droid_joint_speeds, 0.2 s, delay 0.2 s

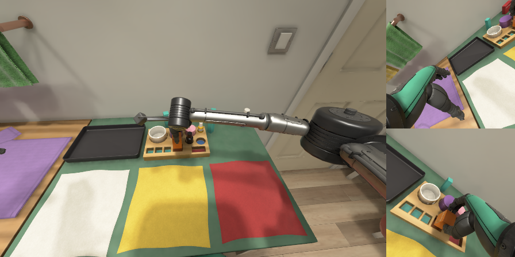R joints 84 25 -87 103 39 -81 80, 525 19 877, 1 1 -100, 100 2 1, 31, tips 15 23 124, 23 69 125, 6 69 125, -10 43 56, -22 42 51. L joints 107 125 -83 136 89 -67 11, 330 432 1010, -1 1 -100, -100 0 1, 96, tips 15 12 123, 21 -106 124, 4 -106 125, -13 -107 122, -28 -104 102. Torso joints 228. Base. Head -5 36. Camera 149 -8 1282, 71 -7 -70, -9 -100 1

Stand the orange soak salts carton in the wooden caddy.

[-0.03, 0.00, -0.02, 0.00, -0.04, 0.02, 0.02, 0.83, 0.000, 0.000, 0.000, 0.000, 0.000, 0.000, 0.000, 0.000, 0.000, 0.000, 0.000, 0.000, 0.000, 0.000, 0.000, 0.00, 0.00, 0.00, 0.00, 0.00, 0.00, 0.00, 0.00, 0.000, 0.000, 0.000, 0.000, 0.000, 0.000, 0.000, 0.000, 0.000, 0.000, 0.000, 0.000, 0.000, 0.000, 0.000, 0.000, 0.000, 0.000, 0.00, 0.00, 0.00]
